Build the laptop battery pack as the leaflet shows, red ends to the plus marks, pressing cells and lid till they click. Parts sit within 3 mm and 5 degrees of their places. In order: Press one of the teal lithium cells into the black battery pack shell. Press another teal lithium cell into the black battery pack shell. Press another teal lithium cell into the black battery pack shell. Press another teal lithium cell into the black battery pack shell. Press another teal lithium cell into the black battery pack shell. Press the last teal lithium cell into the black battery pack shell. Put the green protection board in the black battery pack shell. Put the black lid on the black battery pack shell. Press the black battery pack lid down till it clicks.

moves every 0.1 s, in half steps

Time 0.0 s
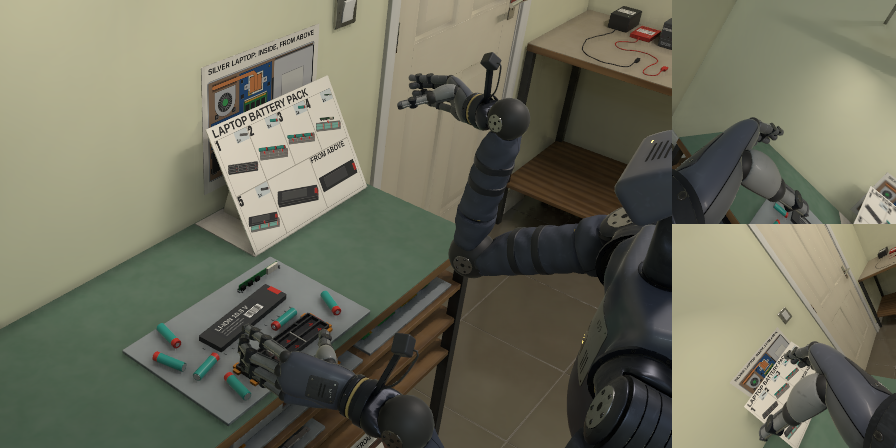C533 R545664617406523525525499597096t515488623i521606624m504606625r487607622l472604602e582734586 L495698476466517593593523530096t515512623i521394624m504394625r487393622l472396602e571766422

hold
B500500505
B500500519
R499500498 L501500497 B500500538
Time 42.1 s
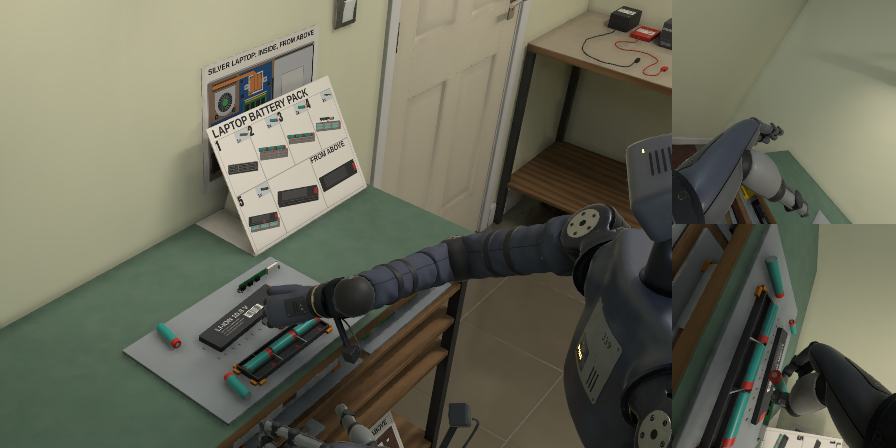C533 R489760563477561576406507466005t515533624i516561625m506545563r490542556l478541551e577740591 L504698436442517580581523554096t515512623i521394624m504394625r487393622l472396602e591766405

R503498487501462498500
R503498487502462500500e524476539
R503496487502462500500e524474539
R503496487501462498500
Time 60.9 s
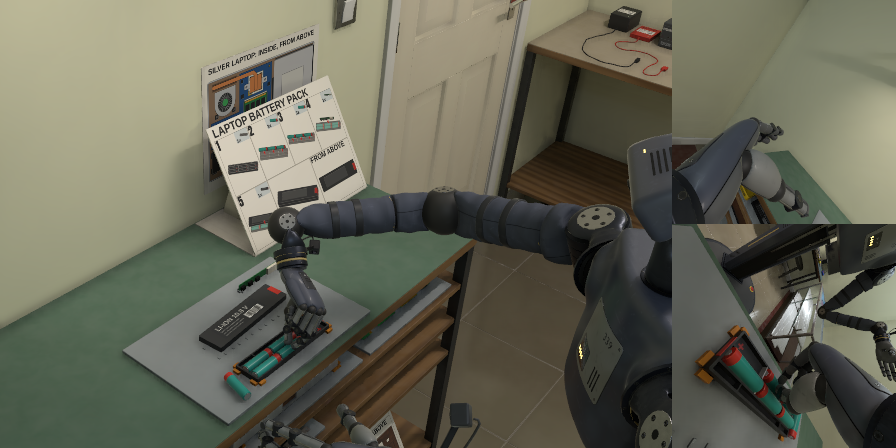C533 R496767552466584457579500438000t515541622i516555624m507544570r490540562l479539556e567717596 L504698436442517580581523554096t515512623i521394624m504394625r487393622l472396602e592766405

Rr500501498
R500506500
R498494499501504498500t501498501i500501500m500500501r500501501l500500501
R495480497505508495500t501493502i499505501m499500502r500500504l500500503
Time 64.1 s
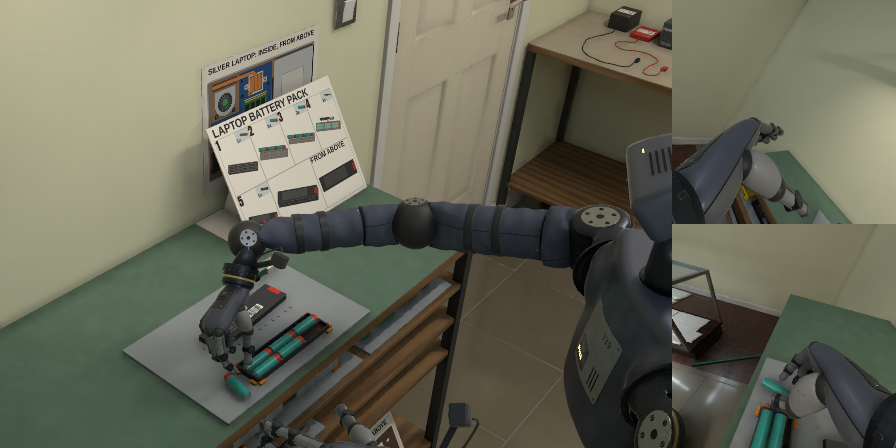C533 R473761527531590469430500428009t515530624i515564625m506544574r490540566l479539560e550710574 L504698436442517580581523554096t515512623i521394624m504394625r487393622l472396602e592766405

R489510490489522490500
R494510493492516494500
R497510495497510497500
R498506499498504499500
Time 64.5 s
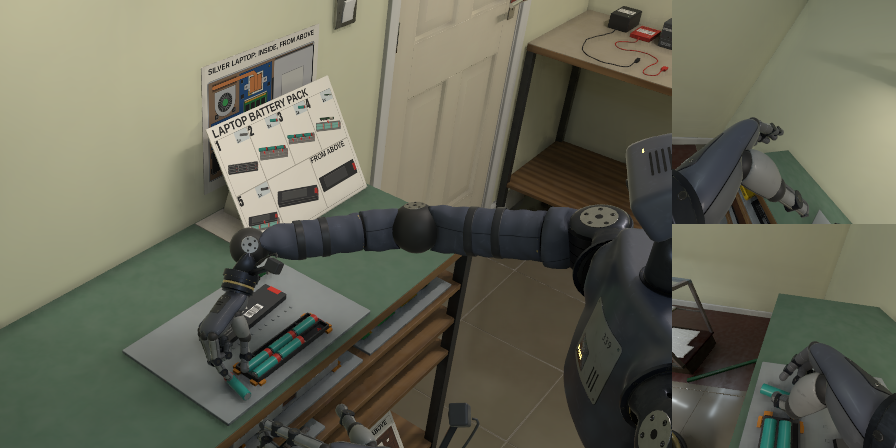C533 R472763526532587462423500436009t515530624i515564625m506544574r490540566l479539560e551713574 L504698436442517580581523554096t515512623i521394624m504394625r487393622l472396602e592766405

hold
R500502500500500500500
hold
hold
R500510500
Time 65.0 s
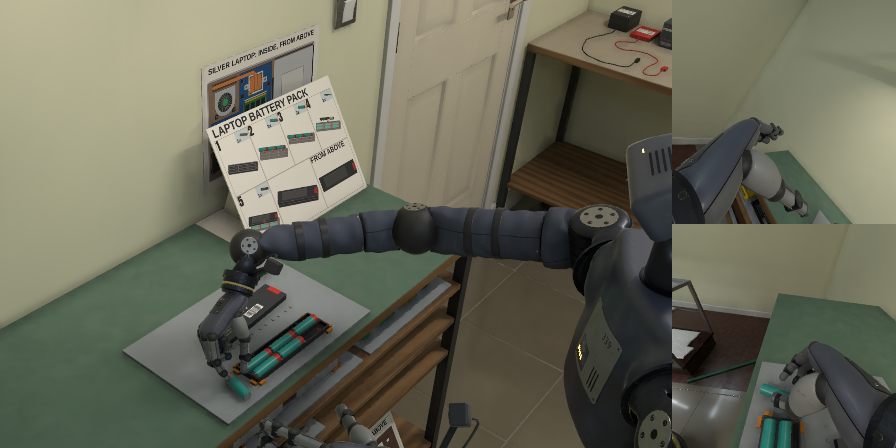C533 R472763526532587462423500436009t515530624i515564625m506544574r490540566l479539560e551713573 L504698436442517580581523554096t515512623i521394624m504394625r487393622l472396602e592766405

R500522500
R500526500
R500524500
R500516502
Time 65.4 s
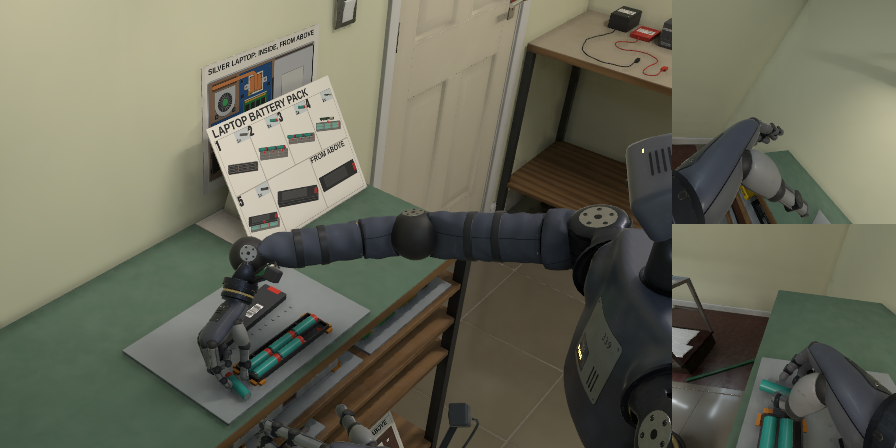C533 R472768526532587462423500436009t515530624i515564625m506544574r490540566l479539560e551715571 L504698436442517580581523554096t515512623i521394624m504394625r487393622l472396602e592766405

R500510500
R500506498
R497506495
R495506495
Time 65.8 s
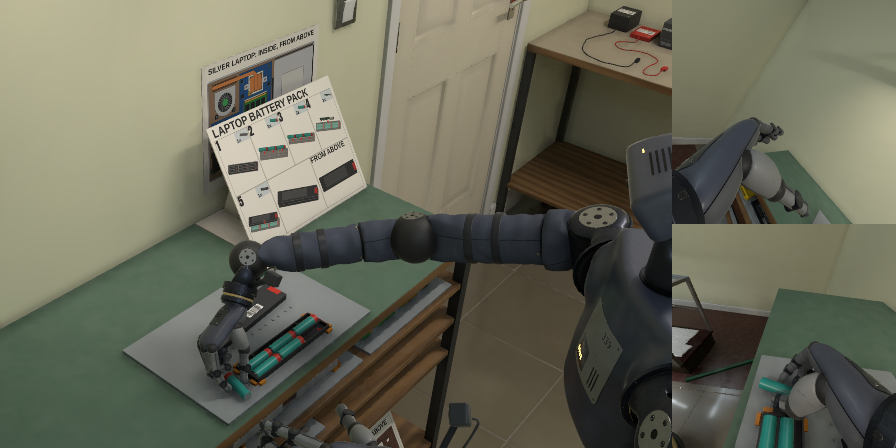C533 R472770525532587462423500436009t515529625i515564625m506544574r490540566l479539560e550716570 L504698436442517580581523554096t515512623i521394624m504394625r487393622l472396602e592766405

R495506495
R498506499
R500504500
hold
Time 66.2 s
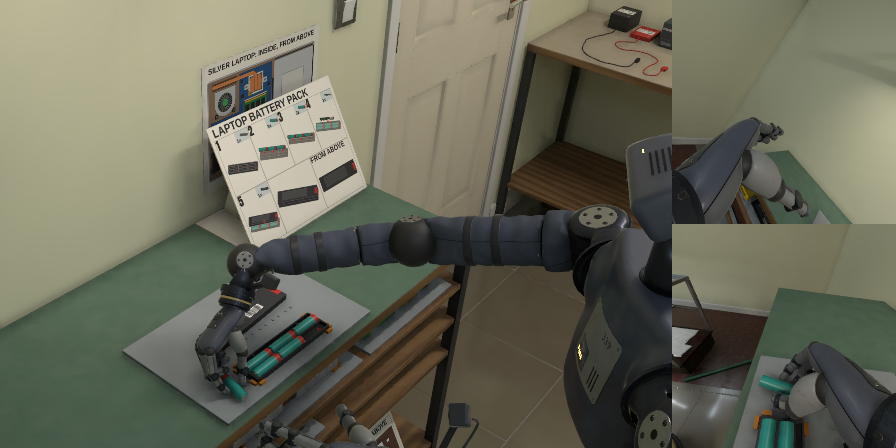C533 R471771525532587462423500436009t515530624i515564625m506544574r490540566l479539560e550716568 L504698436442517580581523554096t515512623i521394624m504394625r487393622l472396602e592766405

Rt499505500i500496500
hold
Rt499505500i500496500
Rt499503499i500499500
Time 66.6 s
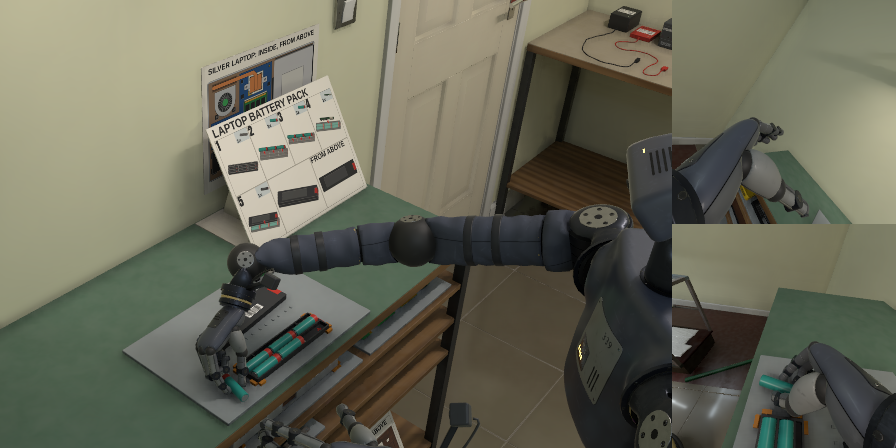C533 R471770525532587462423500436007t515531625i515562626m506544574r490540566l479539560e550716568 L504698436442517580581523554096t515512623i521394624m504394625r487393622l472396602e592766405

Rt500509497i501493498m500500499r500500499l500500499
Rt501514495i502487495m500500497r500500497l500500497
Rt501514495i503486495l501500497
Rt501515495i503486495m500500497r500500497
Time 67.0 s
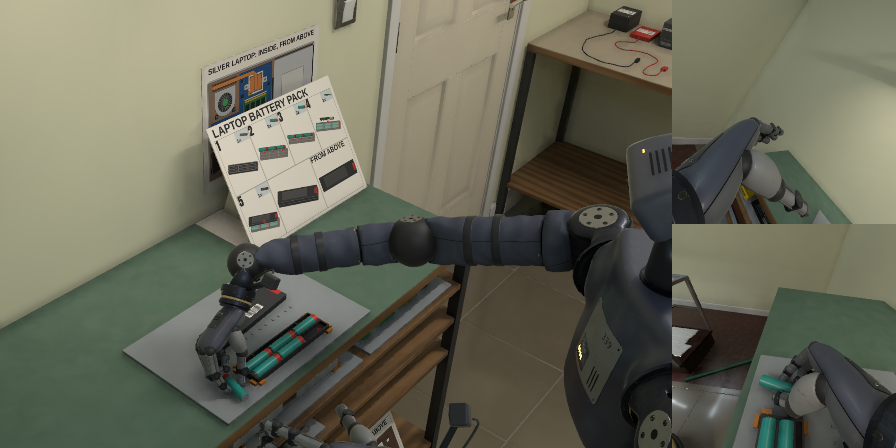C533 R471771525532587462423500436005t516532624i516560625m506544572r490540564l479539557e550716568 L504698436442517580581523554096t515512623i521394624m504394625r487393622l472396602e592766405

Rt501514496i502488496m500500497r500500497l501501497
Rt500509498i500493498m500500497
Rt500507498i500494498m500500497r500500497l500500498
Rt500508498m500500497r500500497l500500498
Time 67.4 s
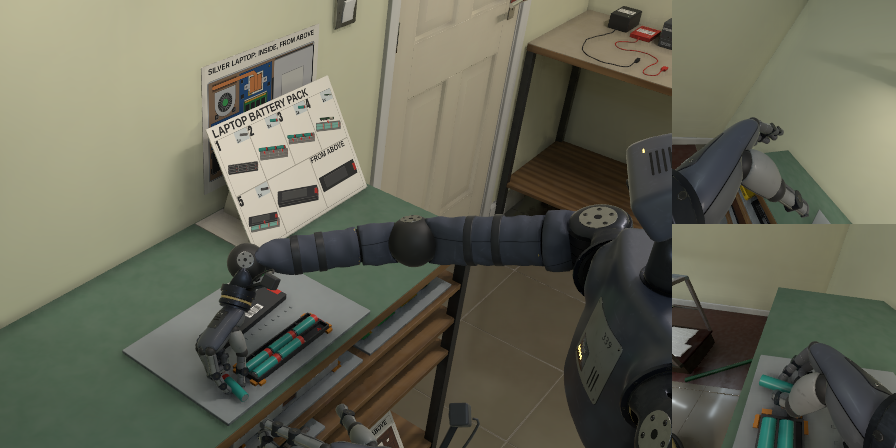C533 R471771525532587462423500436005t516532624i516561625m506544568r490540561l479540554e550716568 L504698436442517580581523554096t515512623i521394624m504394625r487393622l472396602e592766405

Rt500507498m500500497
R502494501498502500500m500500497r500501498l500501499
R506480507496506499500m500501498l500501499
R512468516493512498500r500502499e521490559
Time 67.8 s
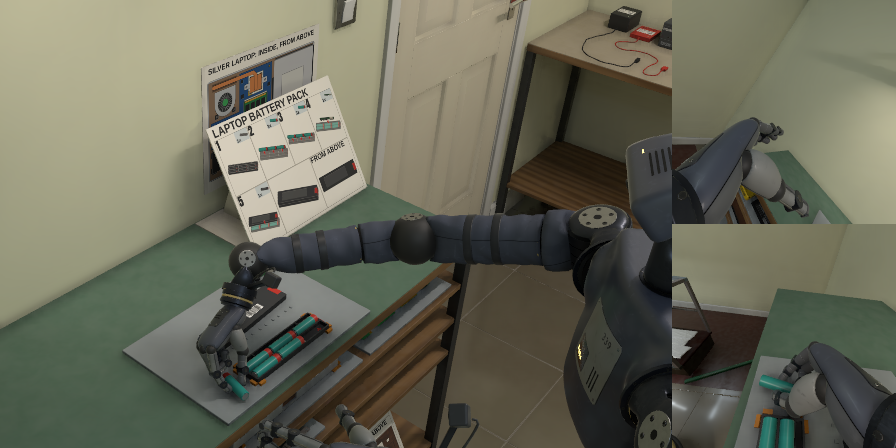C533 R471769525532586460422500437005t515532624i516561625m506544565r490541558l479540552e551716571 L504698436442517580581522554096t515512623i521394624m504394625r487393622l472396602e592766405

R518466524489520497500
R527472533486526495500t501508498i501492498
R532480538485530496500
R534484539485532499500t501507498i501493498r499501500
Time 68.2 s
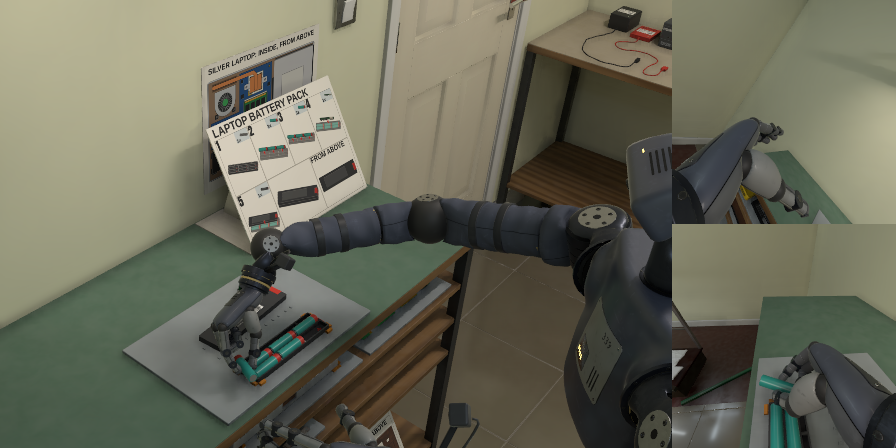C533 R476763531525581447412497453005t515533624i516561625m506545564r490542557l479541552e560716589 L504698436442517580581523554096t515512623i521394624m504394625r487393622l472396602e592766405

R534486539486534501500
R536486537488534503500
R538490536491534504500
R538494538495534503500e564472559
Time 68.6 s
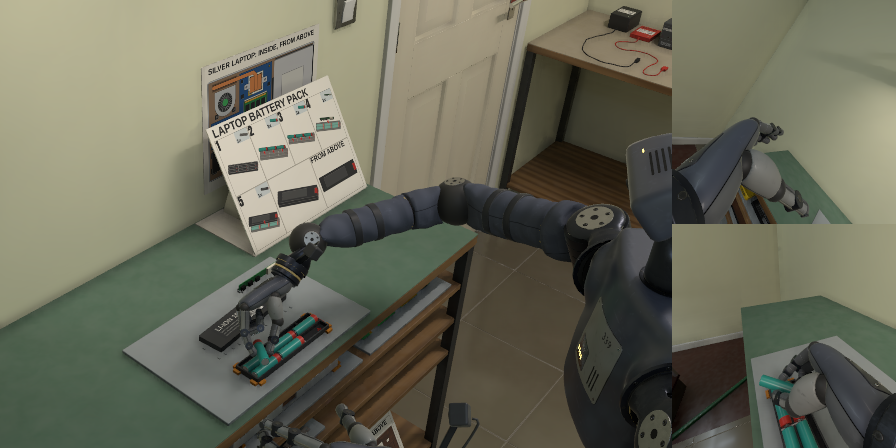C533 R483760539509577437403492477006t516532624i516561625m506545564r490543557l478541552e576715605 L504698436442517580581523554096t515512623i521394624m504394625r487393622l472396602e592766405

R536496539497534505500
R533496535499532506500t501508498i501492498
R529498528501528504500t501507498i501493498
R526498522503524503500
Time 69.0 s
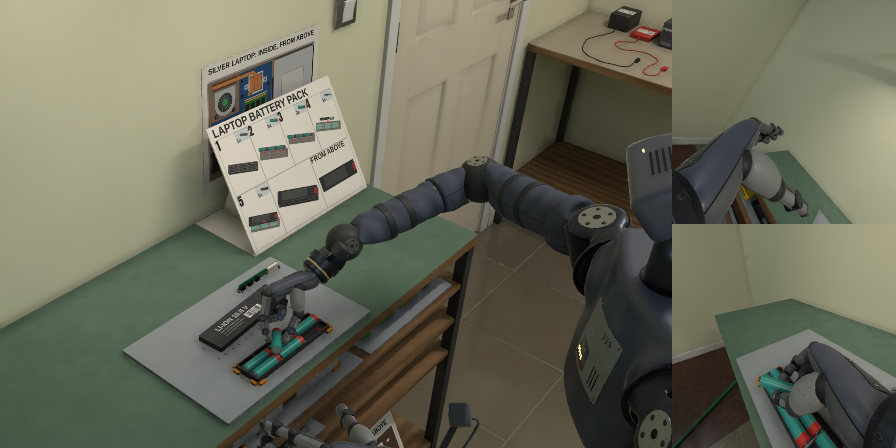C533 R490760547490576436401488501006t516532624i516561625m506545564r490543557l478541552e587707614 L504698436442517580581523554096t515512623i521394624m504394625r487393622l472396602e592766405

R526498521504522501500
R526498521506524501500
R526500522507526502500
R527500526509528504500
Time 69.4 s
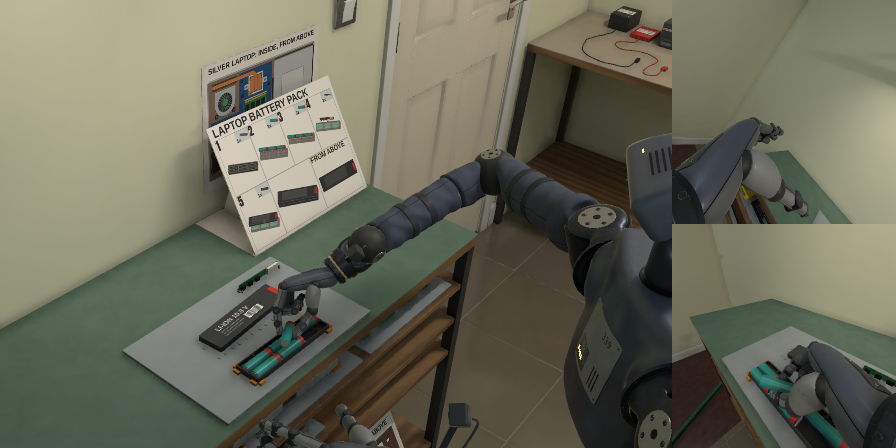C533 R495759551478579442403486518006t516532624i516561625m506545564r490543557l478541552e594706618 L504698436442517580581523554096t515512623i521394624m504394625r487393622l472396602e592766405

R528500528513532503500
R528500528515532501500t501508498i501492498
R527502526516532500500t501510498i501491497r500500499l500501500
R527504524518532498500t501511497i502489496m500500499l500501499
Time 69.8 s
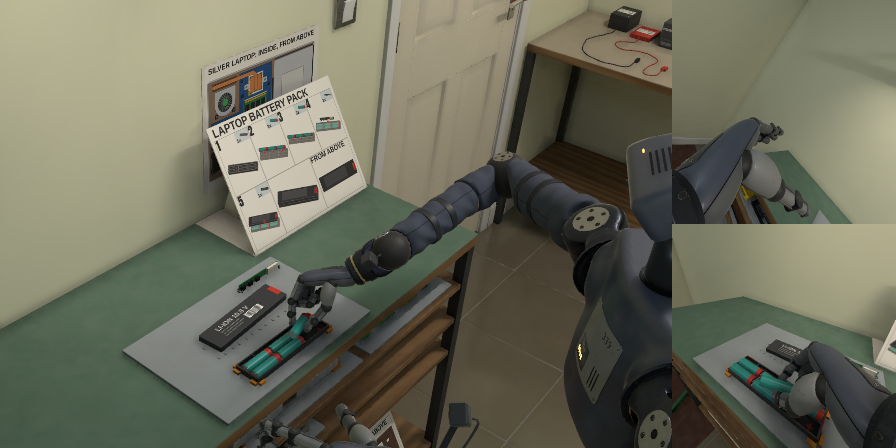C533 R501760558466584458409482538005t516533624i515561625m506545564r490543557l478541552e601708620 L504698436442517580581523554096t515512623i521394624m504394625r487393622l472396602e592766405

R525506525517532496500t501512497i502488496
R522506521517528496500t501514495i502486495m500500499r500501499
R521508518517526494500t501516495i502485495
R518512514515522492500t502516495
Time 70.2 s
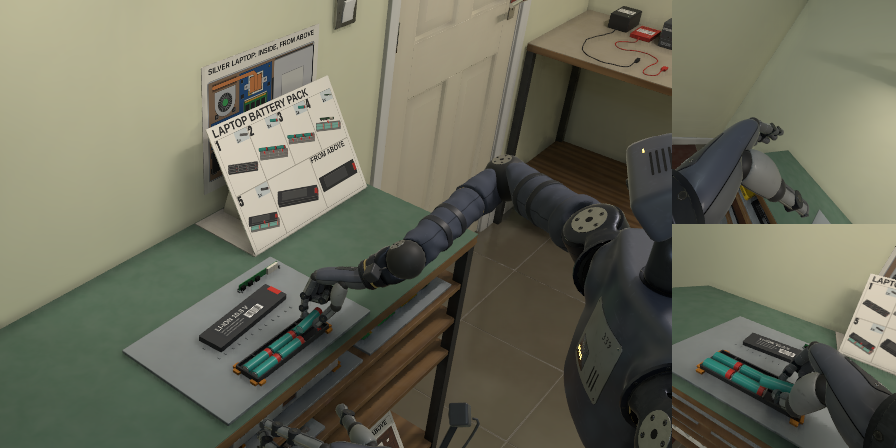C533 R505761564461589477419479555005t516533624i516561625m506545563r490543556l478542551e600710619 L504698436442517580581523554096t515512623i521394624m504394625r487393622l472396602e592766405

R513512511511516493500
R508510506507510496500t501511497i502489497m500500499
R503508503t501506498i501493498
R502506500502502500500m500500501
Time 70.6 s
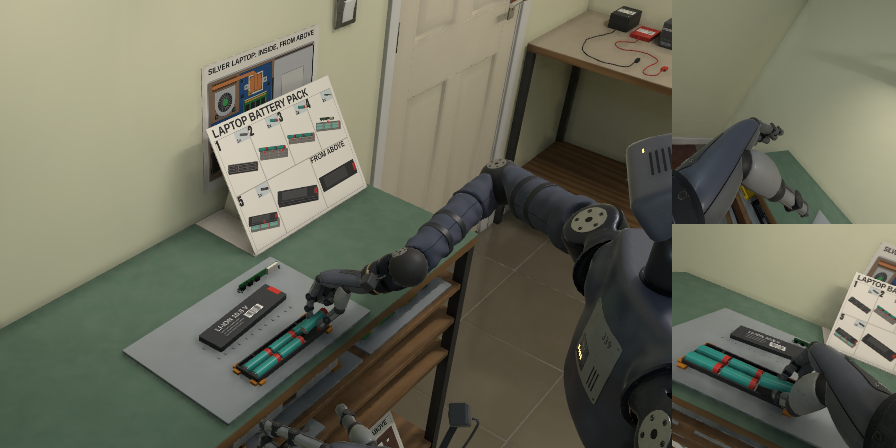C533 R507764566462591485423478560005t516533624i516561625m506545563r490543556l478542551e598711618 L504698436442517580581523554096t515512623i521394624m504394625r487393622l472396602e592766405

R500502500r500499500
Rr500499501l501500501
hold
hold
R502506500
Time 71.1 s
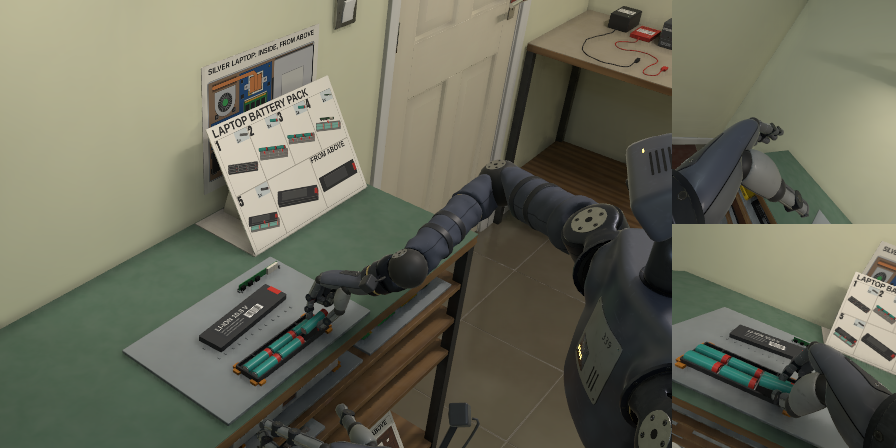C533 R507764566462591486423477560006t516532624i515561625m506545564r490542557l479542552e598712618 L504698436442517580581523554096t515512623i521394624m504394625r487393622l472396602e592766405

R502512501498498500500
R502514501
R500510502
R500508498
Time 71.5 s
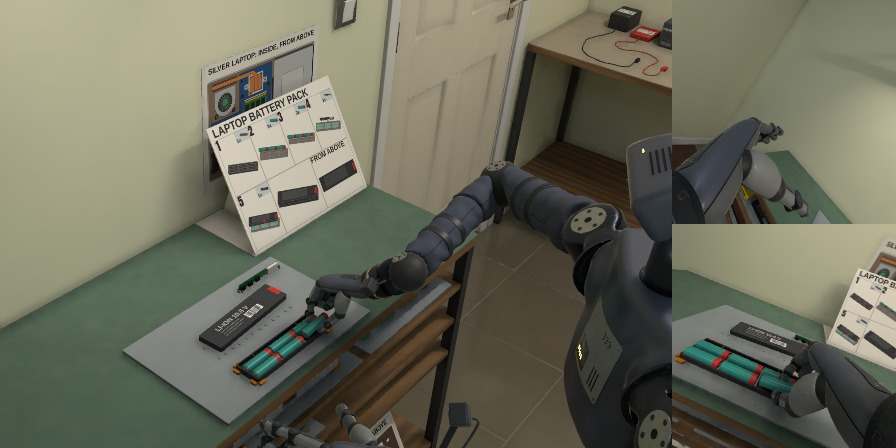C533 R507767566462591484423478560006t516532624i515561625m506545564r490542557l479542552e598712618 L504698436442517580581523554096t515512623i521394624m504394625r487393622l472396602e592766405

R499506496
R497504497
R497502497t500506498i501494498
Rt500503499i500498499
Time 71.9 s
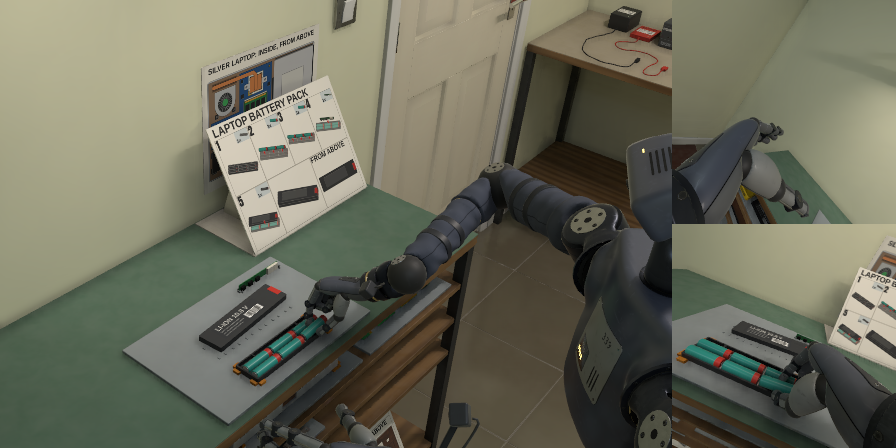C533 R507767565462591484423478560006t516532624i516561625m506545564r490542557l479542552e597713617 L504698436442517580581523554096t515512623i521394624m504394625r487393622l472396602e592766405

Rt500499500i500501500
Rt500498500i500502500
R500498500t500498500i499503500
hold
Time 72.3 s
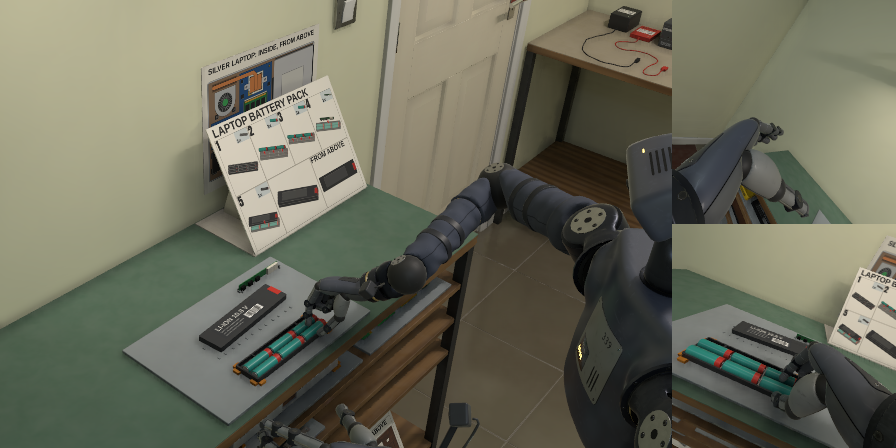C533 R507767565462591484423478560009t516529624i515562625m506545564r490542557l479542552e597713617 L504698436442517580581523554096t515512623i521394624m504394625r487393622l472396602e592766405

hold
R498496500495500495500i500502501
R497492503489500490500i500503501
R495490505488500486500
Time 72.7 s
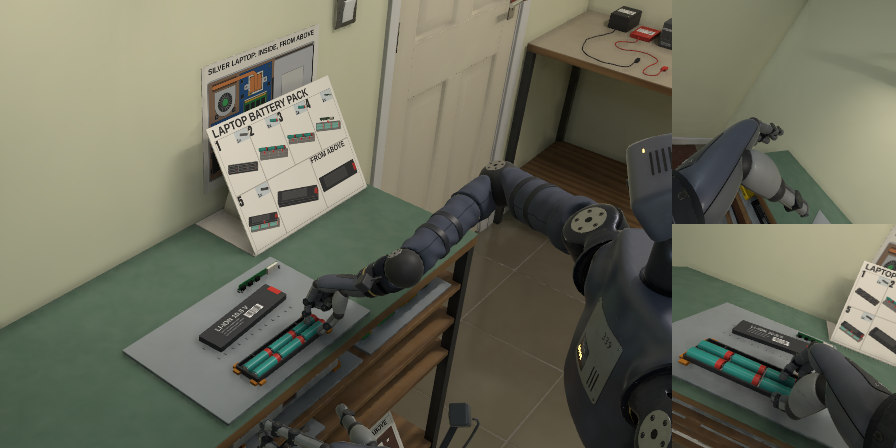C533 R507766565466592480422484561010t516529624i515564625m506545564r490542557l479542552e597712618 L504698436442517580581523554096t515512623i521394624m504394625r487393622l472396602e592766405

R497492505490500486500
R499496502m500500502r500499502l500499501
Rr500498503l500500503
R500498500m500498505r500497504l500498505
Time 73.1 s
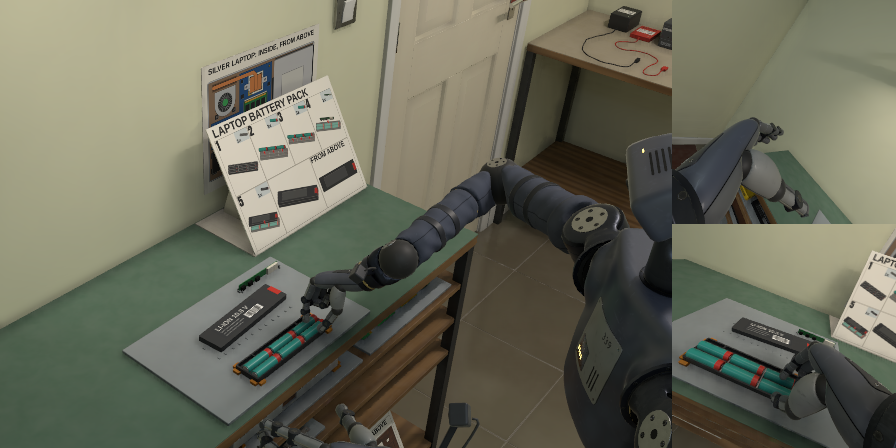C533 R507766566471593477421490561011t516529624i515565626m507545566r490541560l478541554e597711618 L504698436442517580581523554096t515512623i521394624m504394625r487393622l472396602e592766405

Ri500499500m500499504r500498504l500499503
R500500500500500498500t499502500i500496500m500499508r500500506l500498505
R498500500494500493500t499504500i500494500
R496502501488500486500
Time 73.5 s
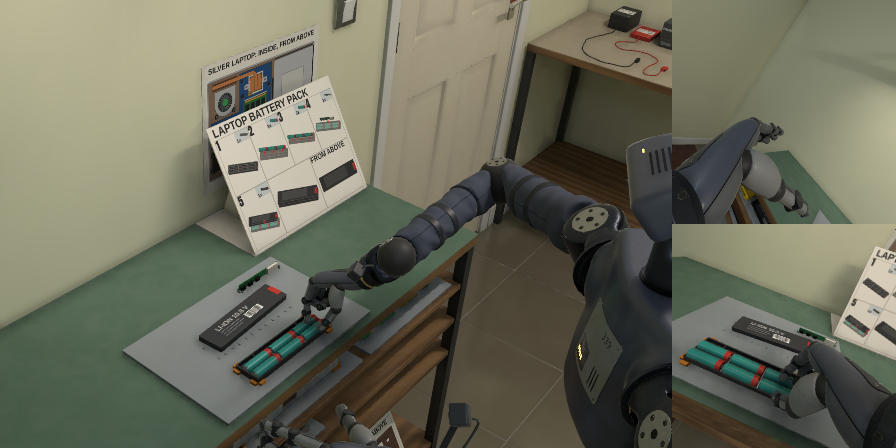C533 R506766566474593474421495561006t515532624i515561626m507543574r490540566l478539559e597710618 L504698436442517580581523554096t515512623i521394624m504394625r487393622l472396602e592766405

R498506500491500488500t500502500i500498499
R500510500t501504499i501494498m500500499r500500499l501500499
R502510500t500501500i500499500m500501500r500500499l501500500
R500510500t500502499i500498499
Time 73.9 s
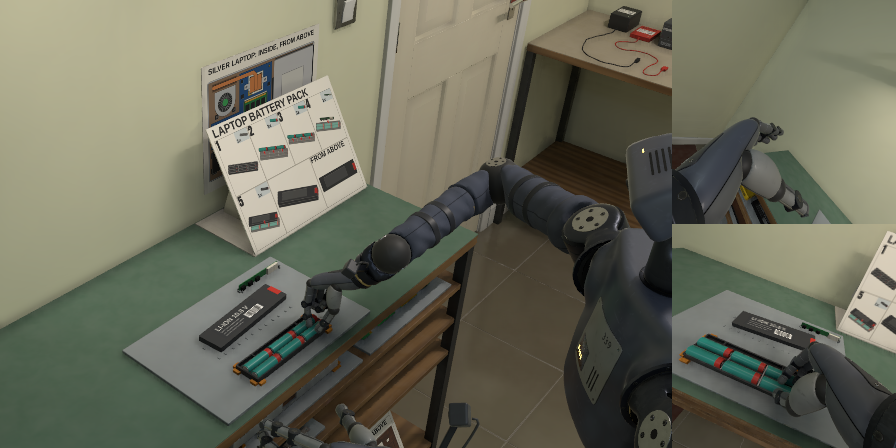C533 R506767566478593472421500561001t515534624i516557625m507544574r490540566l479539559e597710618 L504698436442517580581523554096t515512623i521394624m504394625r487393622l472396602e592766405

R500508500t501505499i501496499m500500498r500500498l500501499
Rl500500498
R502492500t500502500i500499500
R502476500t499499500i499503500m500500501r500500501l500500501
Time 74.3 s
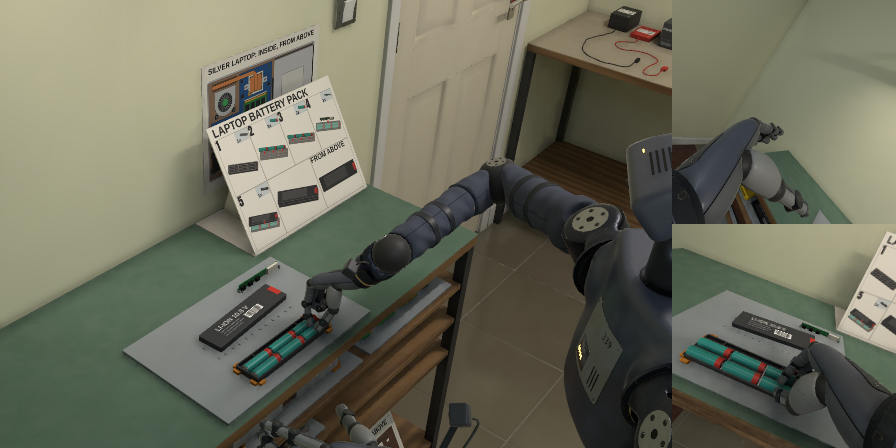C533 R507766566478593472421500561000t516537623i516555624m507543572r490540564l479539558e597710618 L504698436442517580581523554096t515512623i521394624m504394625r487393622l472396602e592766405

R500460500t499487501i498514501m500500502r500500502
R500450500t500490501i499513501
R500458500t500490501i499511501
R500478500t500487500i500513500
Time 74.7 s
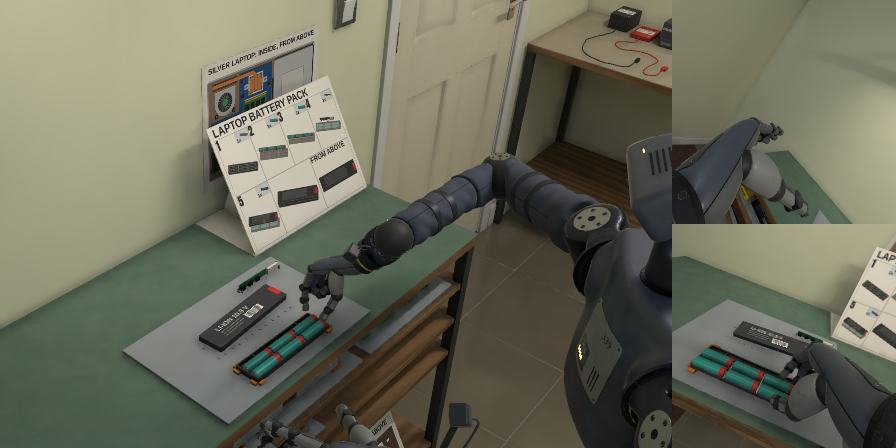C533 R507758566478593472421500561017t515525625i515570626m507543574r490540566l479539559e597708618 L504698436442517580581523554096t515512623i521394624m504394625r487393622l472396602e592766405

R500492500t500483500i500516500
hold
Ri500506500
hold
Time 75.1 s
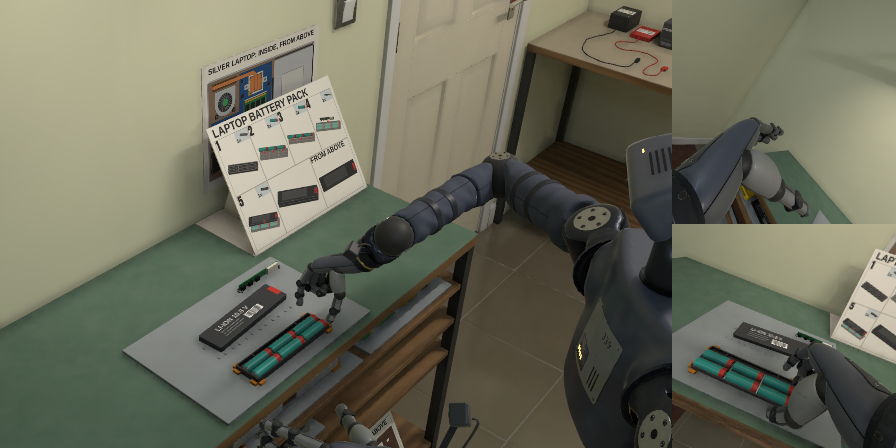C533 R507757566478593472421500561039t515509625i515584625m507543574r490540566l479539559e597708618 L504698436442517580581523554096t515512623i521394624m504394625r487393622l472396602e592766405

hold
Rt500498500i501502500m499500503
Rt500493501i503509501m499503518
Rt500485500i505514500m498519539
Rt500482498i506514499m500551545
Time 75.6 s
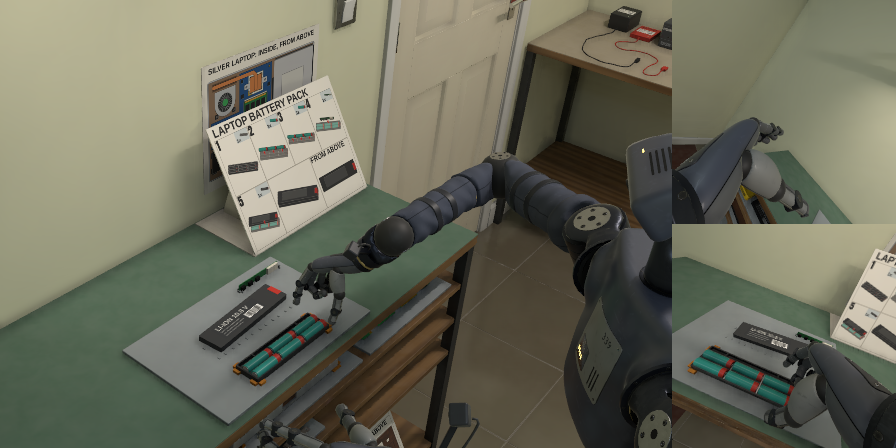C533 R507757566478593472421500561054t515502625i518593626m505547595r490540566l479539559e597708618 L504698436442517580581523554096t515512623i521394624m504394625r487393622l472396602e592766405

Rt500486498i506513498m501554531
Rm502542510
Rm501519500
hold
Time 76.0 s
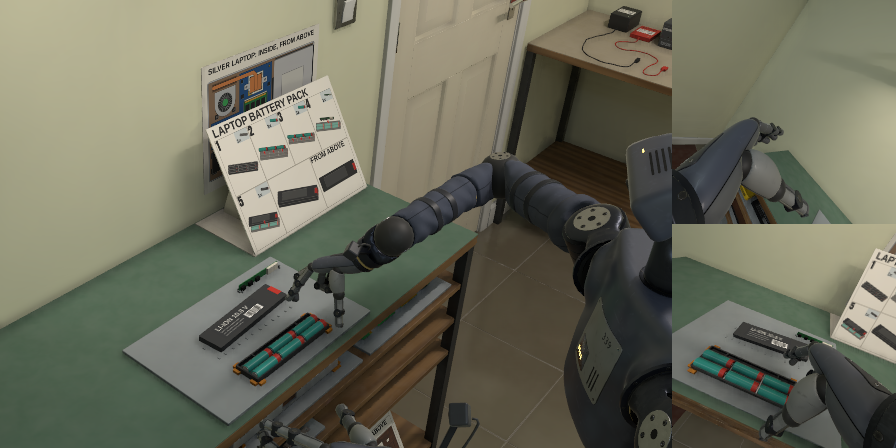C533 R507757566478593472421500561096t515488623i524606624m506604625r490540566l479539559e597708618 L504698436442517580581523554096t515512623i521394624m504394625r487393622l472396602e592766405

Rm500503500
R498498500
R495496512502500500500
R488494526503500497500t500506501i500497501m500497500
